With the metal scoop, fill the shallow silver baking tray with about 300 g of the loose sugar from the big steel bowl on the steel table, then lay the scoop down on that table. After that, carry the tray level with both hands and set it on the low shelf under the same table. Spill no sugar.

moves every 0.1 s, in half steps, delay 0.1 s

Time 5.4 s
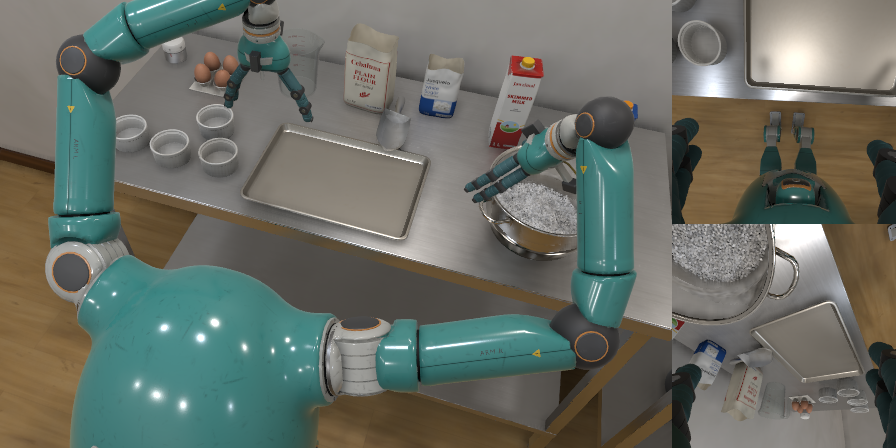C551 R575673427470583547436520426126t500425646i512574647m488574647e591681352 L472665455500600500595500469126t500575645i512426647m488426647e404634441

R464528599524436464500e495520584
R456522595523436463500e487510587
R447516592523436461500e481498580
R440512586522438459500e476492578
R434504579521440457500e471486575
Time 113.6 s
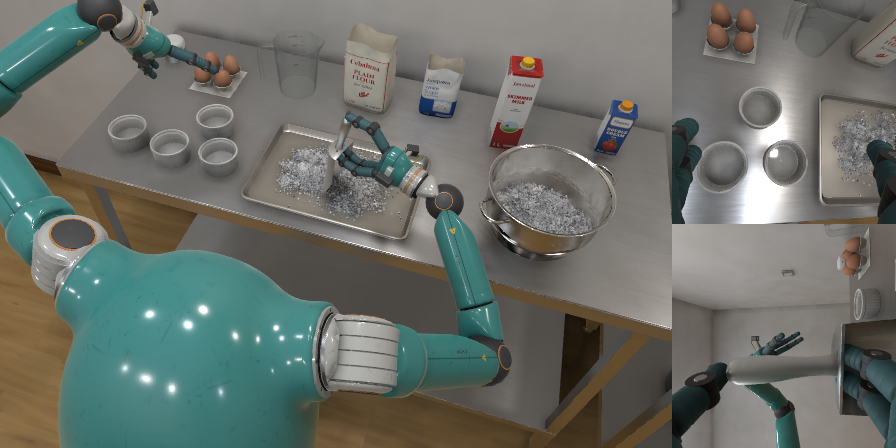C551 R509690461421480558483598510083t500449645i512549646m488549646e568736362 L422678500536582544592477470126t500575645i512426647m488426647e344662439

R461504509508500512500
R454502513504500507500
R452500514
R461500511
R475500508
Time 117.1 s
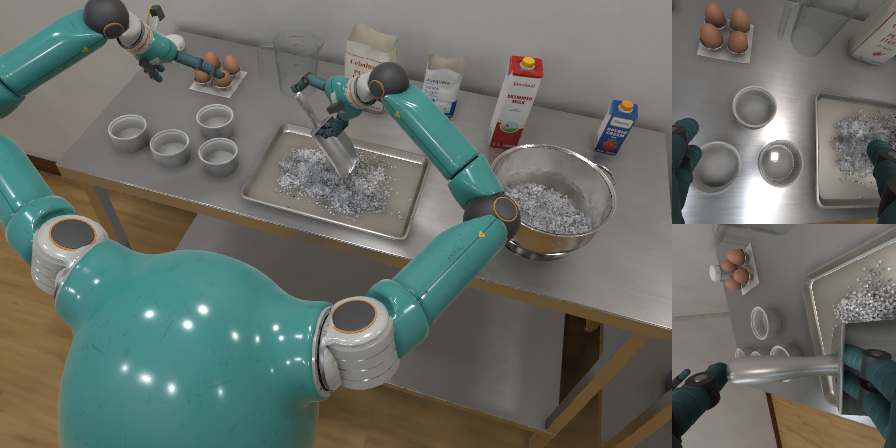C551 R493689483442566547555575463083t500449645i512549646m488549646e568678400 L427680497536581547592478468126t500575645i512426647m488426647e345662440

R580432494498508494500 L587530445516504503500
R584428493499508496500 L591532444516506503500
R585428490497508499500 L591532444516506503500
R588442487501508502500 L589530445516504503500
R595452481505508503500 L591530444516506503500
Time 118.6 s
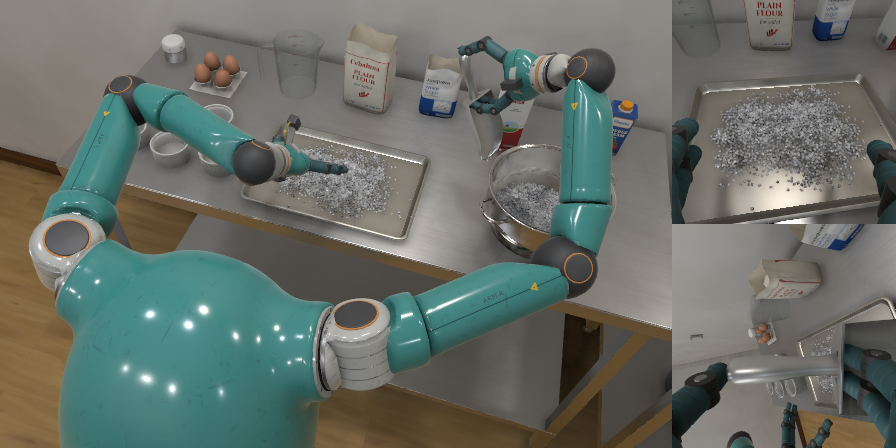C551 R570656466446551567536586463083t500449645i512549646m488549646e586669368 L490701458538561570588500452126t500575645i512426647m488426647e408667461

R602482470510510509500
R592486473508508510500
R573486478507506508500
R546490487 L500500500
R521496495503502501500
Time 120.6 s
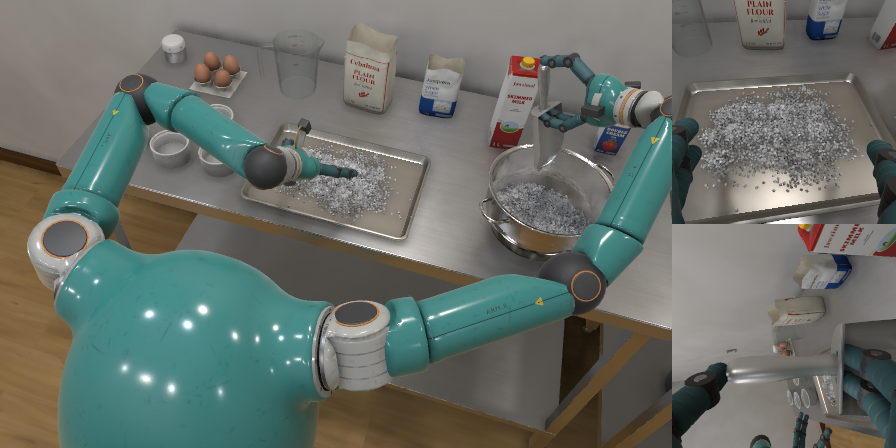C551 R600657457446534577522594473083t500449645i512549646m488549646e589672362 L497701456538561570588500452126t500575645i512426647m488426647e415666460

R528588488513500508500 L536500488e535468484
R517582494508500506500 L517498494
R510572499503500503500
R506564500
R508556497497500499500 L500500500
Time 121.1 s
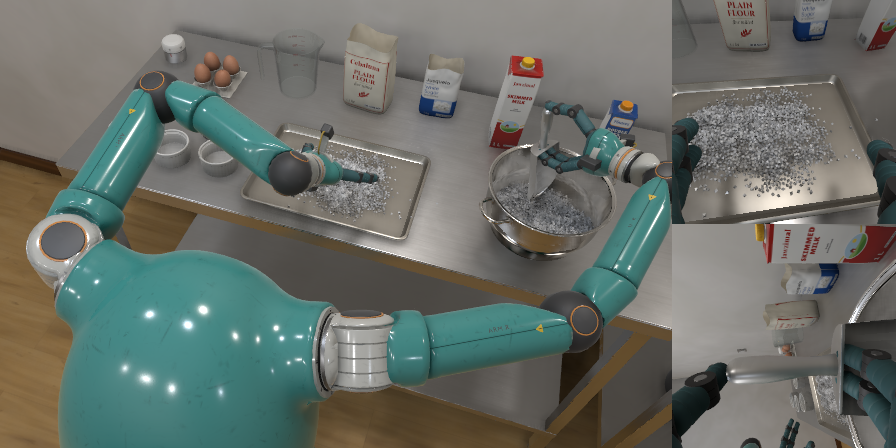C551 R606679454444523580514597482083t500449645i512549646m488549646e590687355 L505701453538561570588500452126t500575645i512426647m488426647e423662457

R512544492492500494500
R514534487486498490500
R509524490482498483500
R501520497476500479500
R491518505471500476500
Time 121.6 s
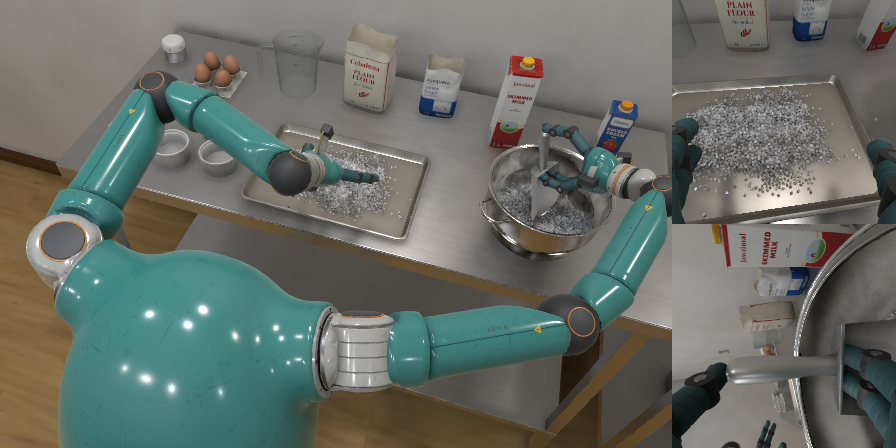C551 R609690452445533577521594474083t500449645i512549646m488549646e590688355 L505701453538561570588500452126t500575645i512426647m488426647e423662457

R484520510471500476500
R480520511471500476500
R479522507470500474500
R479520501470500474500
R479518494471500476500
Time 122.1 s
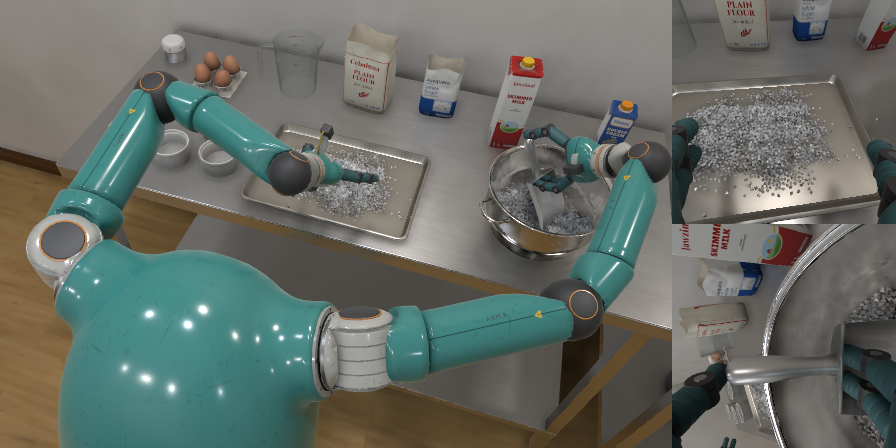C551 R605697455456562564540578452083t500449645i512549646m488549646e590681358 L505701453538561570588500452126t500575645i512426647m488426647e423662457

R480510490471500476500
R477500489471500476500
R478490491473500475500
R479484494473500477500
R483484499480500484500
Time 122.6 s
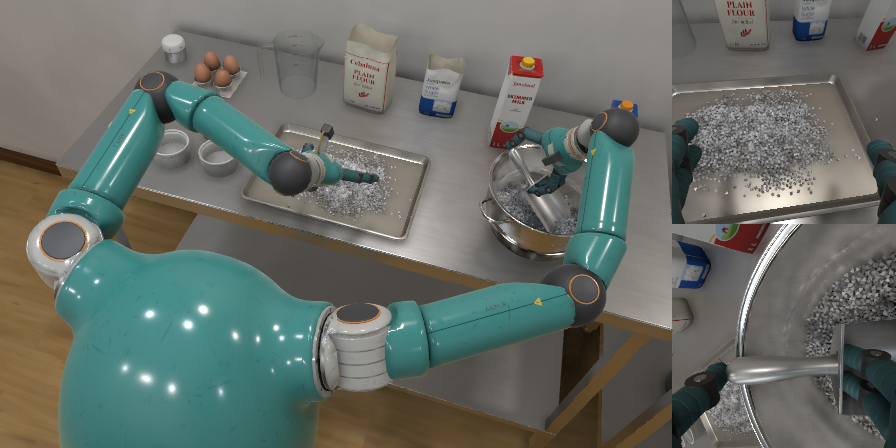C551 R600699452472585545554553434083t500449645i512549646m488549646e589675361 L505701453538561570588500452126t500575645i512426647m488426647e423662457

R488486502487500487500
R491478503490500489500
R492468507492502490500
R498468513493502492500
R504476511494500494500
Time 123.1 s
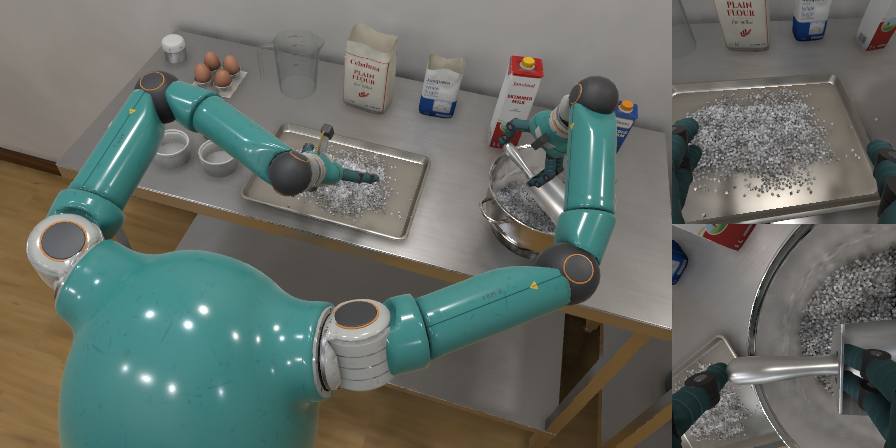C551 R597694452483593534559537428083t500449645i512549646m488549646e587670368 L505701453538561570588500452126t500575645i512426647m488426647e423662457

R491482499496500495500
R477484487496500495500
R490484497496500495500
R511486515
R500490506497500497500
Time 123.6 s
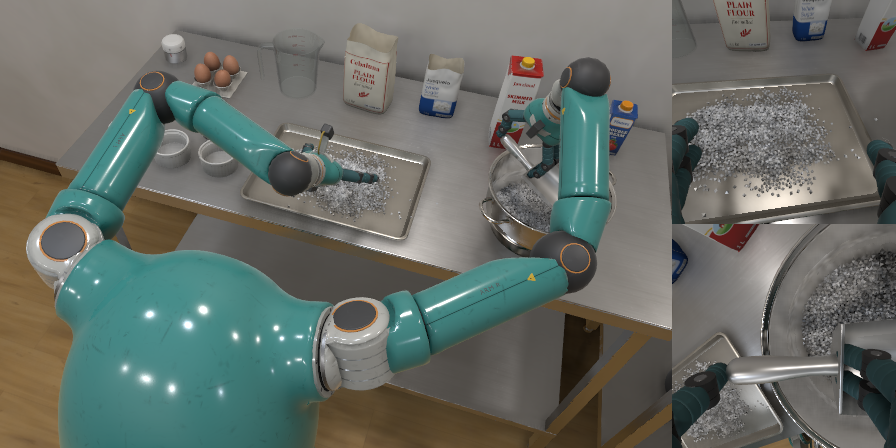C551 R595689452488595530560531427083t500449645i512549646m488549646e585667371 L505701453538561570588500452126t500575645i512426647m488426647e423662457

R479490488
R486490490499500496500
R505496503
hold
R504502505
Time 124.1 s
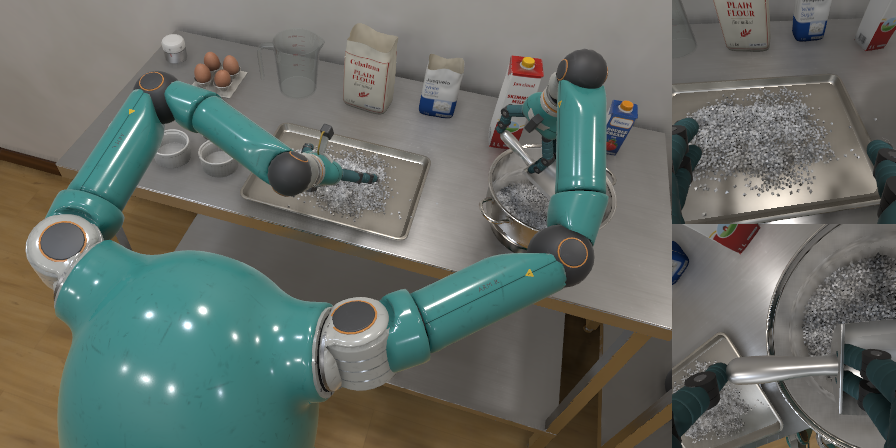C551 R594687453490595529561529426083t500449645i512549646m488549646e585666372 L505701453538561570588500452126t500575645i512426647m488426647e423662457

hold
hold
hold
hold
hold
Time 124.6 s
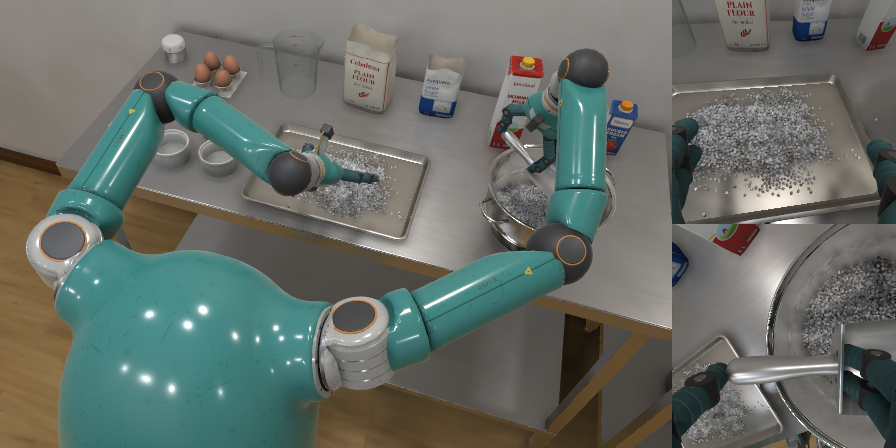C551 R595687453490595529561529426083t500449645i512549646m488549646e584666373 L505701453538561570588500452126t500575645i512426647m488426647e423662457

R492484501499498498500 L489496506
R481468506499496496500 L475492513497500499500
R460458518498496494500 L454486526493498498500
R438460529498494494500 L436482536491496499500
R422472543497494497500 L421478546489496498500
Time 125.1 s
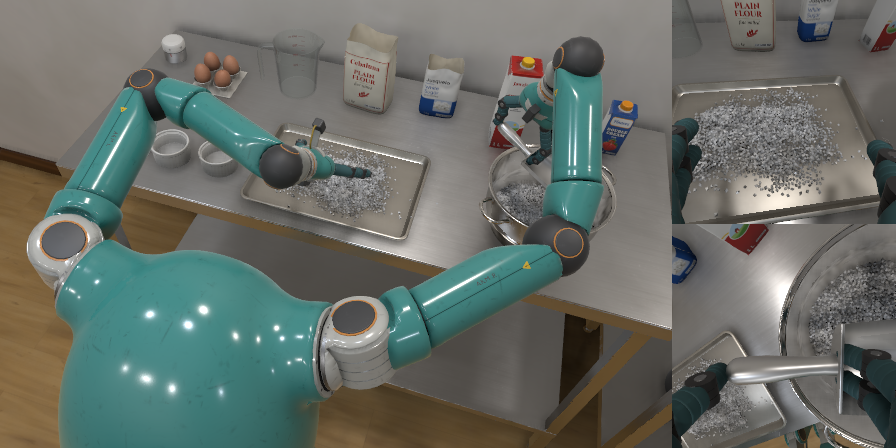C551 R591682455491596528563527427083t500449645i512549646m488549646e583664376 L500700456538562568588498453126t500575645i512426647m488426647e416662458

R413486555497496499500 L408474552487496498500
R407496561498496501500 L404474554485496499500
R407498561 L406472553484496497500
R407500561501498502500 L404472554484496497500e375490475
R409500560501498502500 L404472554487496498500e385488465
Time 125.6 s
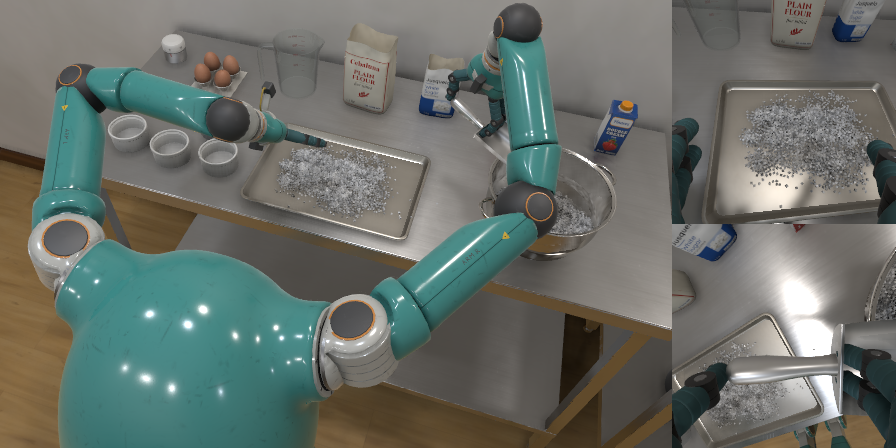C551 R568678469491596526566525430083t500449645i512549646m488549646e573661391 L476693470537570562590491457126t500575645i512426647m488426647e385661459

R408504559498496501500 L404472554487494498500e391490459
R408508559 L405472555486494496500
R407522555501498502500 L405474555484496497500
R408526552 L405470555486496496500
R410534552499500503500 L404472554487494498500
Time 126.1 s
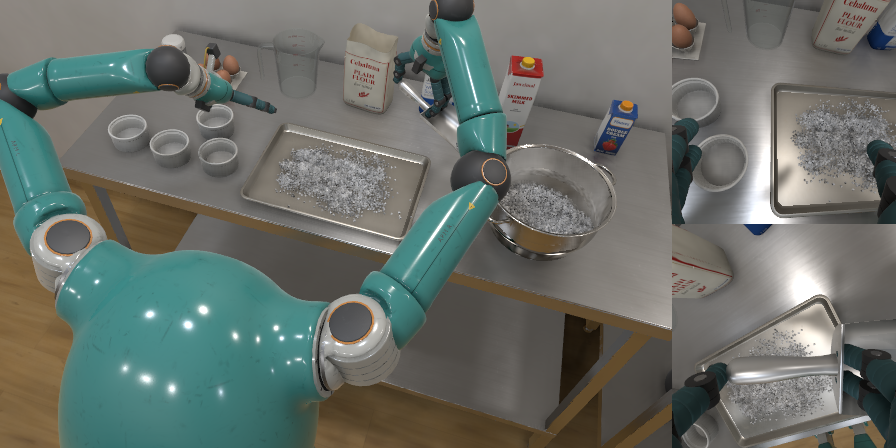C551 R543680485489596525568526431083t500449645i512549646m488549646e558661406 L450686484536576554591483462126t500575645i512426647m488426647e357659448

R409534550499500504500 L408474552487496498500
R412534551502498506500 L415476548487496498500
R420536550507498508500 L429480541489496499500
R431538551513500514500 L449484530494498500500
R445542550520500521500 L470490518496498499500
